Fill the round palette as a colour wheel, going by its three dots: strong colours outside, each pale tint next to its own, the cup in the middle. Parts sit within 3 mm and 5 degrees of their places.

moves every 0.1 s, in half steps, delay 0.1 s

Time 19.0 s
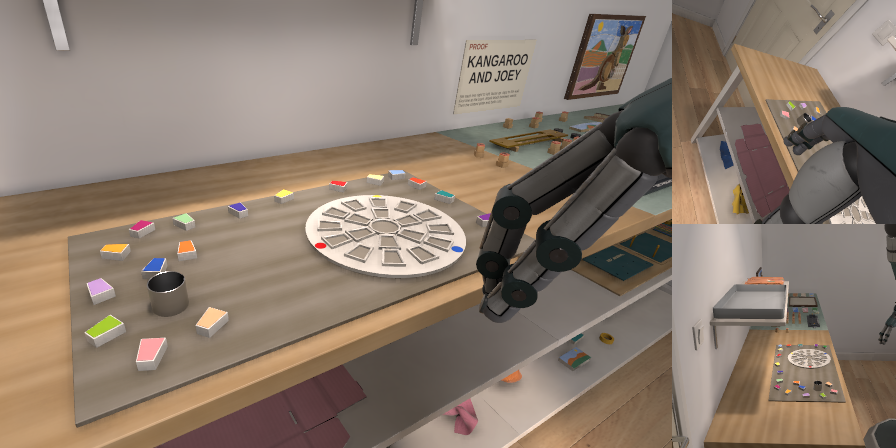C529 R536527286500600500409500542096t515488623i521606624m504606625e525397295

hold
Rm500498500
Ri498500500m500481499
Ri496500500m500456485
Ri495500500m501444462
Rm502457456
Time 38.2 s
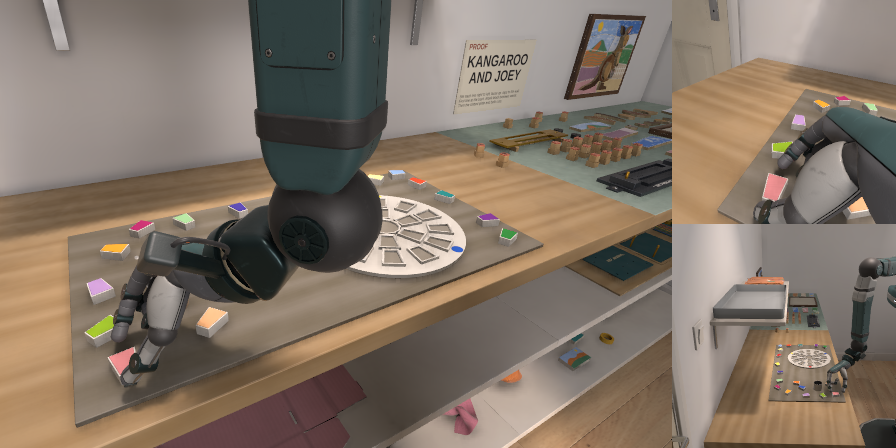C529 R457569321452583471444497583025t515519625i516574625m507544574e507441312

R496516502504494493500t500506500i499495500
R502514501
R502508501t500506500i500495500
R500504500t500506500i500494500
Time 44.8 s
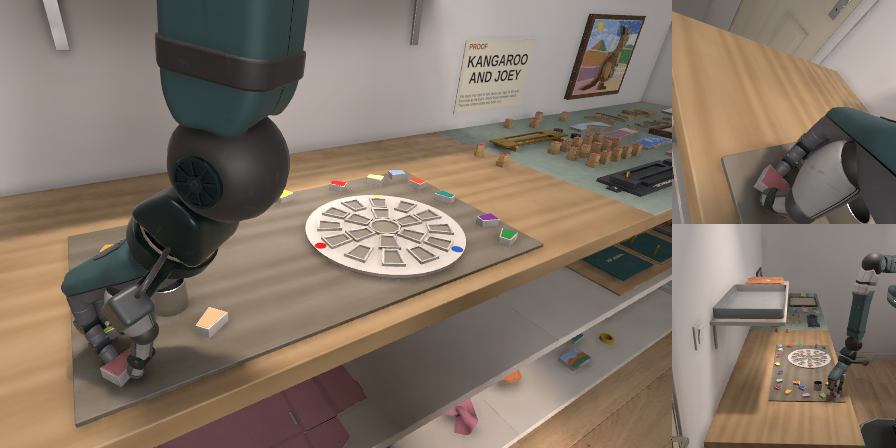C529 R455572321496600499406497534007t515531624i515563625m506544567e506435309

R501484496517478496500
R503470500
R508466509500502500500
R519470521497508500500
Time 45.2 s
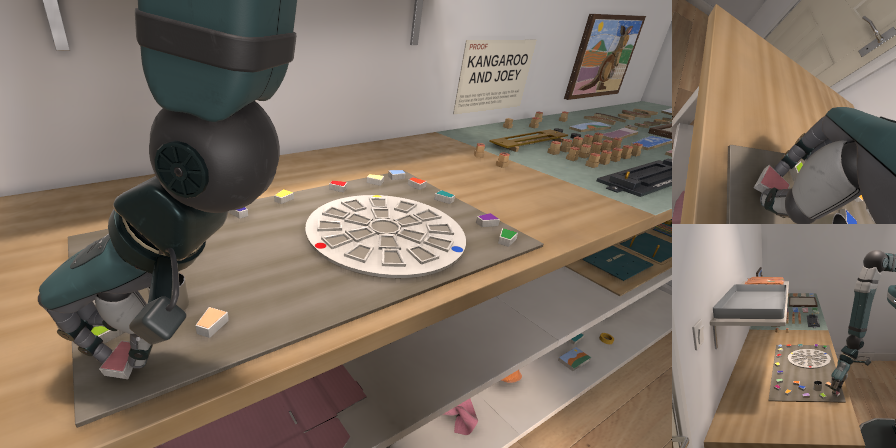C529 R455569321499599513401497514007t515531624i516563625m506545567e506432307

R537476543497516500500
R557482563496522502500
R577486585493532502500
R592488601493538502500
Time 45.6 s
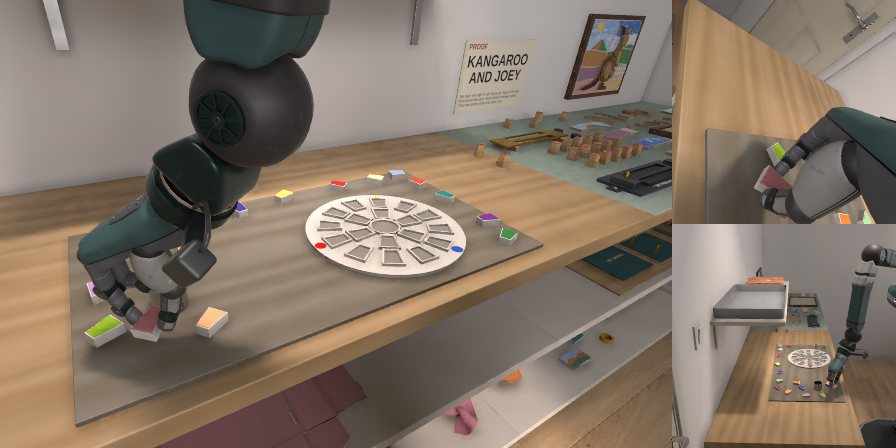C529 R462564329500599511403497524007t515531624i516563625m506545567e510426313

R598490609493542502500
R602492615493544502500
R603496616495544503500
R604498615495544503500
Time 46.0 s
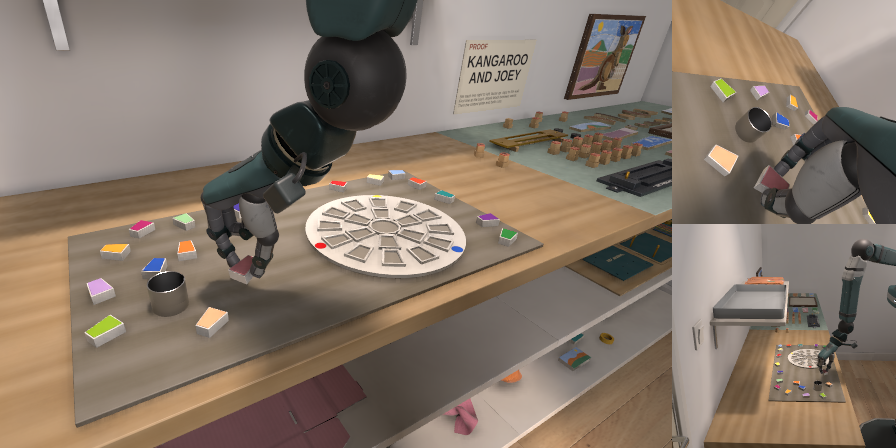C529 R482562350500600505414498552007t515531624i516563625m506545567e519423328

R604502615496544505500
R601504612496544505500t501505499
R589508599496538505500
R574512580497530503500
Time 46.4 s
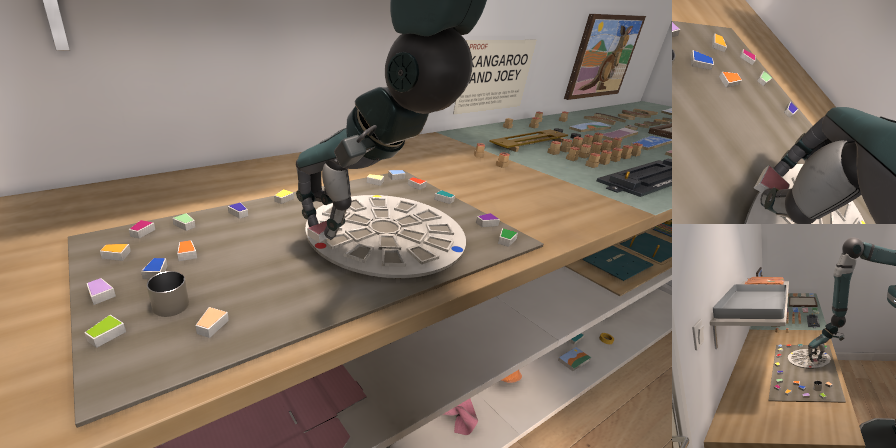C529 R502562372497600501435497576007t515531624i516563625m506545567e532423344

R552518556499520502500
R535522536499514502500
R518514519
hold
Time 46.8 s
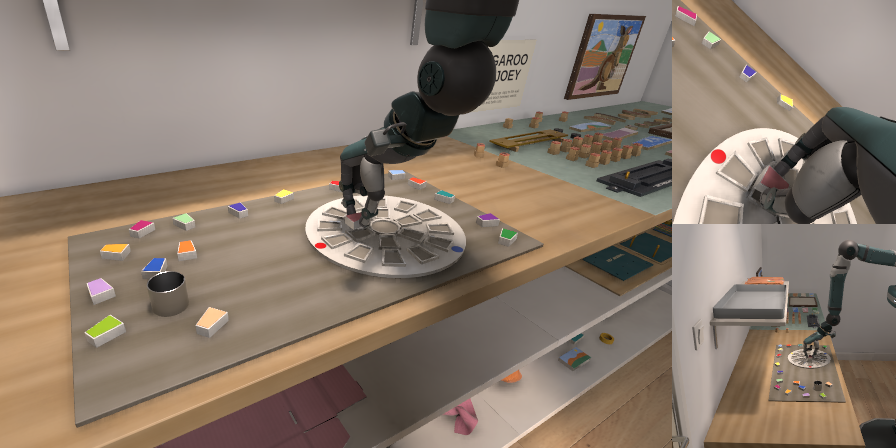C529 R513565384495600500449498586007t515531624i516563625m506545567e540426351

hold
hold
R500506500501498498500
R500512500501496498500
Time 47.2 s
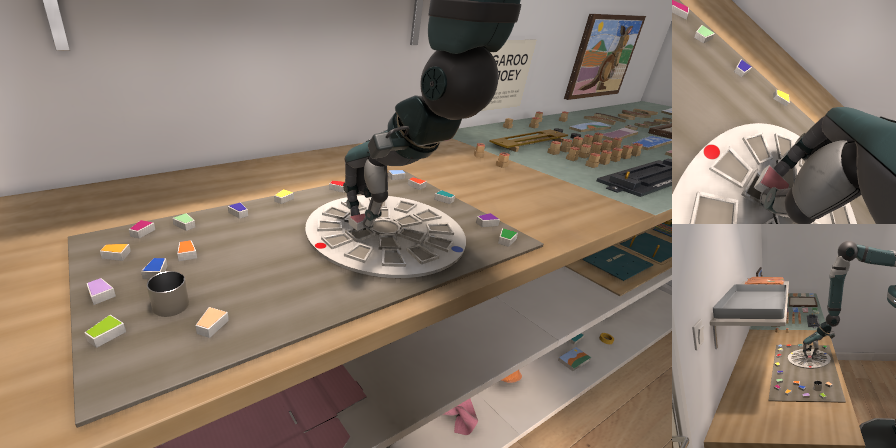C529 R514566385496600500449498586007t515531624i516563625m506545567e541427352

R500516500
R499514502
R500512500
R500508500t501504499i500497499
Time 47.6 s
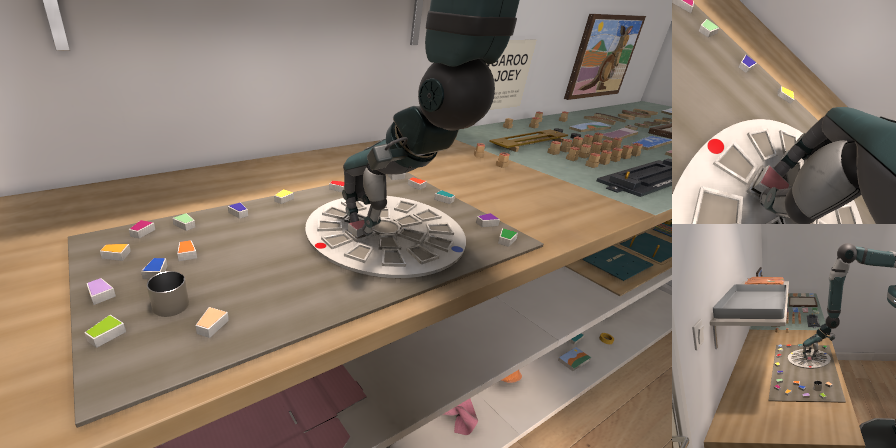C529 R514569385496600501448498585007t515531624i516563625m506545567e541430352

R500504500t500501500i500499500
Rt500499500i500501500
Rt500497500i500503500
Rt500495500i500505500
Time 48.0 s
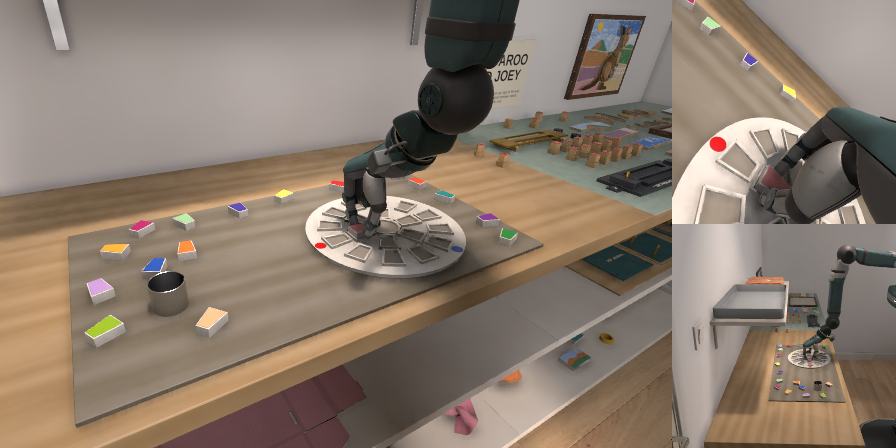C529 R514570385496600501448498585009t515530624i516564625m506545567e540431352

hold
Rt500496500m500500502
Rm500498504
Ri500501500m500499505
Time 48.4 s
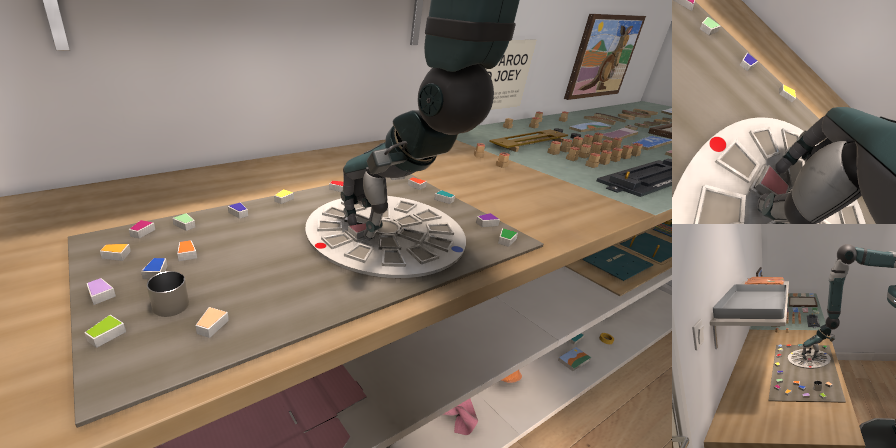C529 R514570385496600501448498585016t515526624i516568625m506544568e540431352

Rm500500505
Rm500500502
Rm500500502
Rm500500502
R500498500
R500486500
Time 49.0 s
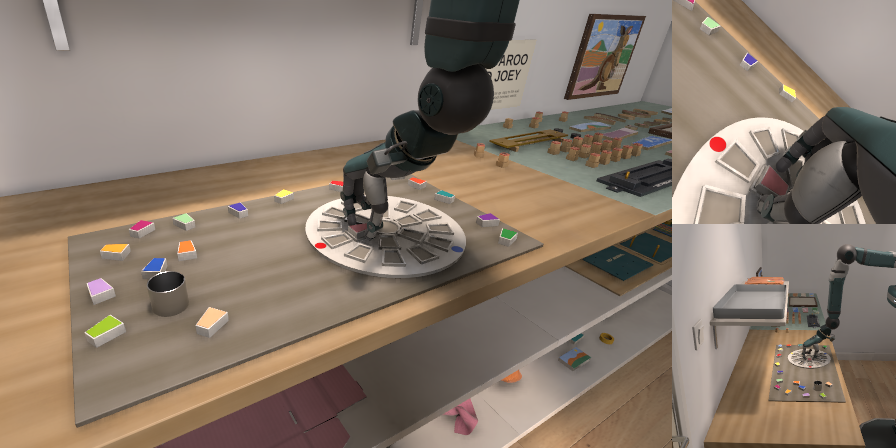C529 R514570385496600501448498585016t515525624i516569625m506543573e540431352

R499474502t500495500i499505500
R485468505500498500500
R464468511500494500500
R427474524500490500500i500501500
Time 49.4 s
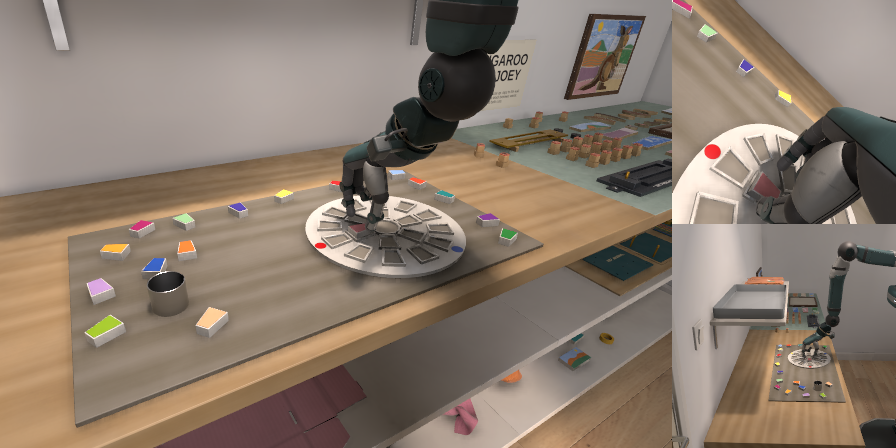C529 R513566385496600501447498585021t514522624i515573626m506543574e541427351

R397484533500488500500
R379492538500486500500t501499500
R374500539500486500500
R375508537500488503500
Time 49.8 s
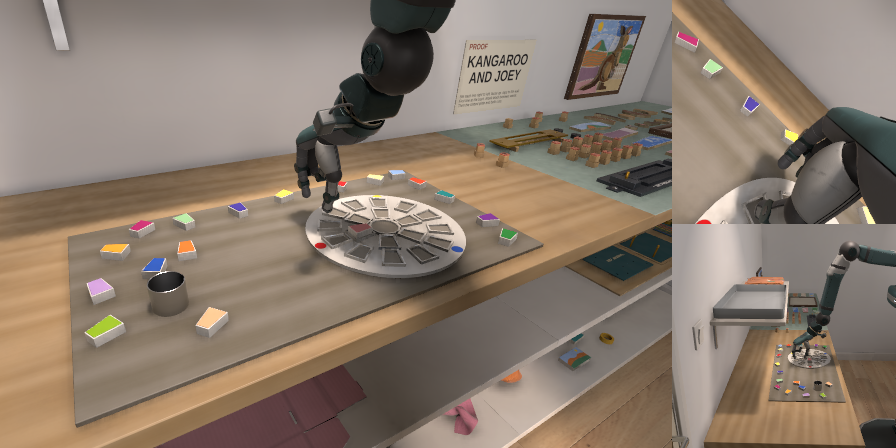C529 R494562392496600500440498580024t515520624i515574626m506543574e535427347

R383514537500490503500
R411524526502492501500
R443530517
R473522506
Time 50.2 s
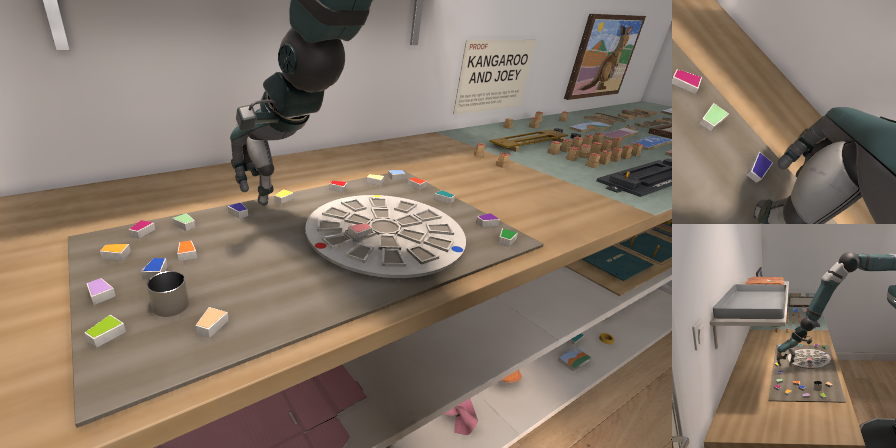C529 R471565399496600500434498575024t515519624i515574626m506543574e528440344

hold
R500500500500500500500
R500500500500500500500
hold
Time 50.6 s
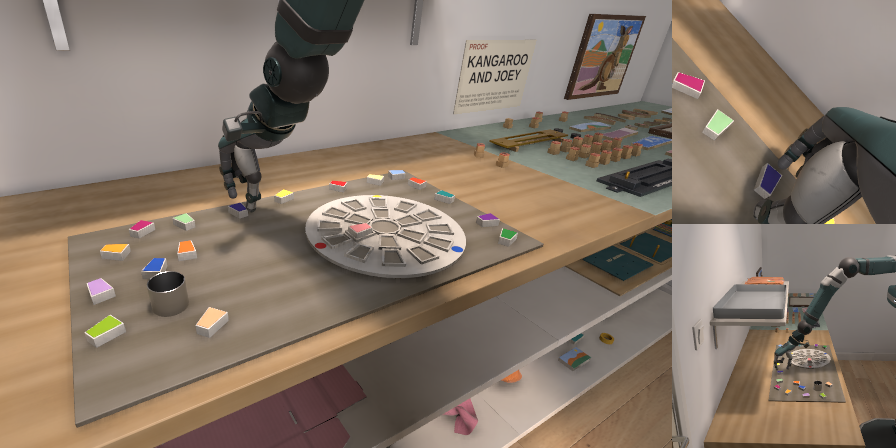C529 R467568400496600500434498575024t515519624i515574626m506543574e527445344

R499502502
R493506508
R488510514
R490516512
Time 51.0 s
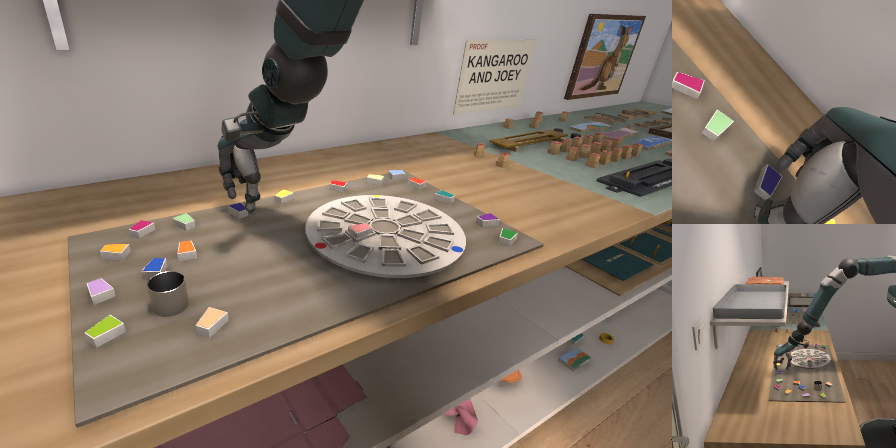C529 R467568401496600500434497575024t515519624i515574626m506543574e527446344

R496518505t500505500i500494500
R500514500
R500508500i500494500
Rt500504500i500494500
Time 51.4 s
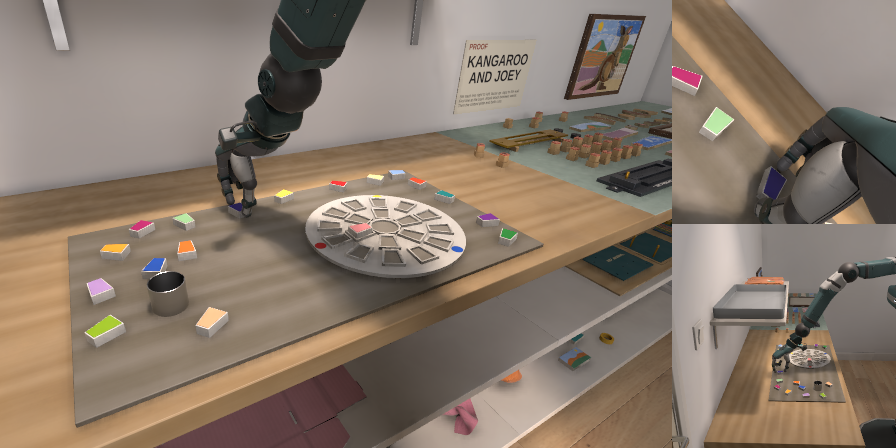C529 R465571402496600500434498575019t515523624i515570626m506543574e527451344

R500502500t500503500i500494500
Rt500499500i500498499
R502502501499502502500t500503499i501495498m500500499
R504502501494518510500t500505499i501495498m500500497
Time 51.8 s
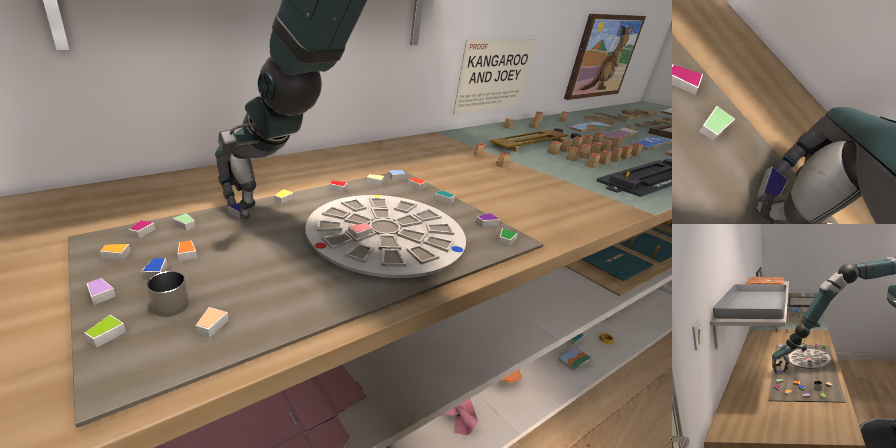C529 R465572402496600500434497575016t515524624i515566626m506543574e527451344

R506502502486534522500t500506499
R507502501478552537500m500500497
R509504502476562548500m500500497
R511508499479564561500t501505499m500500497
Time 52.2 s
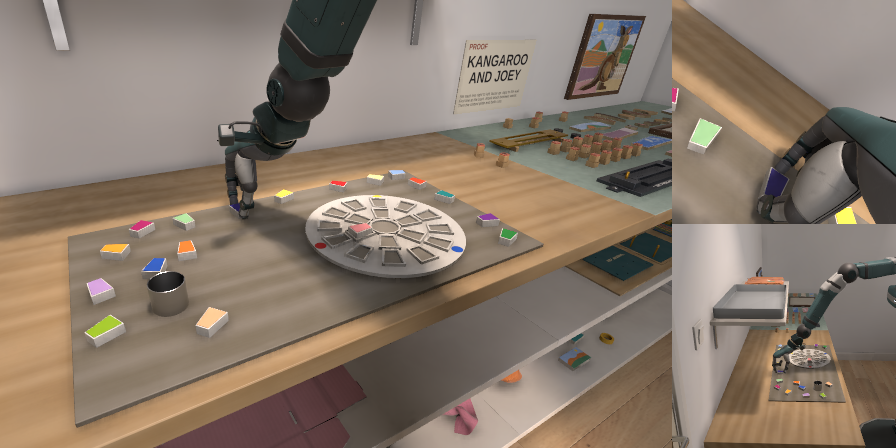C529 R465572402480598493453496588015t515524624i516566625m506544571e528451345

R513510498483560568500
R511510496490548566500m500500497
R510508498495534557500t500504500i500497500m500500498
R507504498498520536500t500501500i500499500m500500501
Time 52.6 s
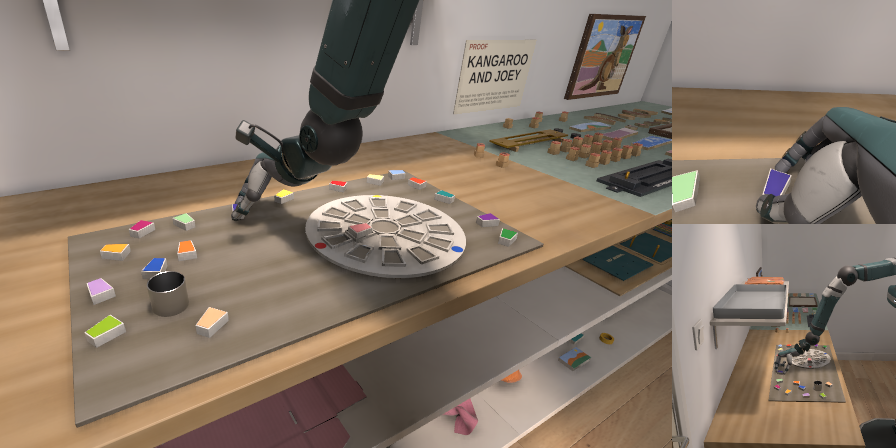C529 R466573402437578499494497600015t516525624i516566625m506544568e529456345

R503498500t500499500i500501500
R500488500t500497500i500503500
R500478500t500500499i500499500
R499478502501496493500t500501500i500499500
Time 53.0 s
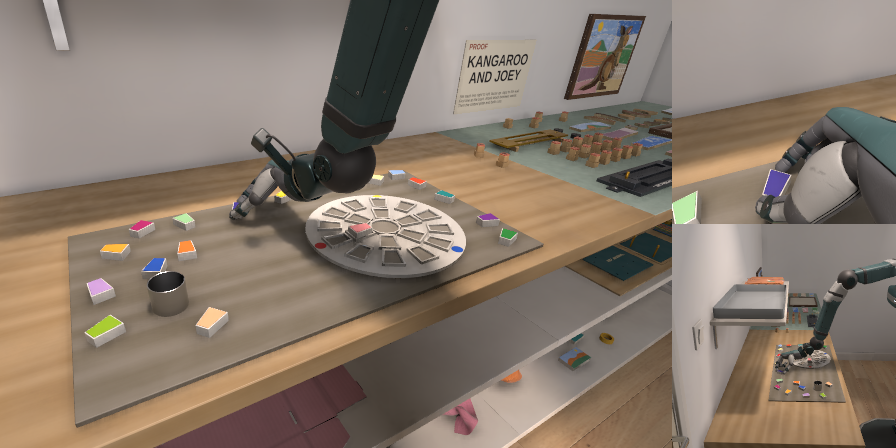C529 R466572402426567504503498600017t515523624i515568625m506544569e530459345

R499484502500492482500t500502500i500500499m500500502
R496486502501482469500i500502500
R495486503504474456500m500500502
R493486502509460444500m500500502
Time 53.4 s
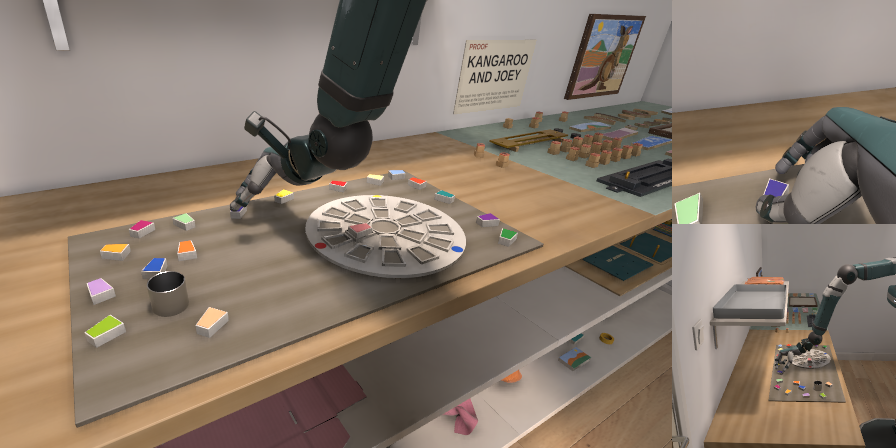C529 R466568402434575500497497600016t516524624i516568625m506544570e529452346

R493486502513448440500m500500502
R492488501518440439500m500500502
R494492498523432443500m500500502
R494494495530428450500
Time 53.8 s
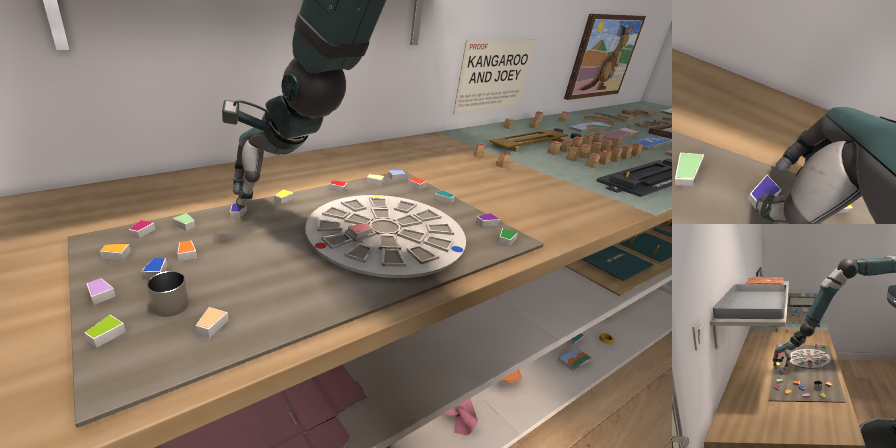C529 R466567402472596492462496592017t515525624i516569625m507543573e529445345

R495496493535428456500
R498498493541428462500
R501502490547428467500
R502504489553432472500
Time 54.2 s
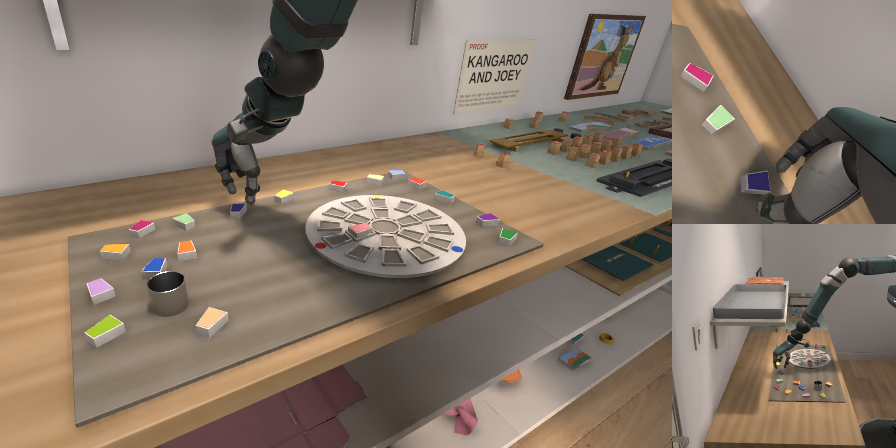C529 R467566402505599512420497560017t515525624i516569625m507543574e527444344

R502504489557438478500
R504506490553450485500
R505510491546462490500
R505512494534474495500
